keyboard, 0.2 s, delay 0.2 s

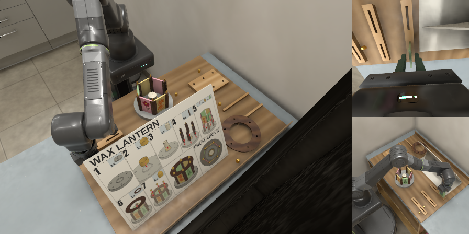R -251 668 265, -1 100 0, 61 0 -79, 23. Base. Camera 760, 1 83 56, 100 -1 0

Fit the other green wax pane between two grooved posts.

> s1 x23
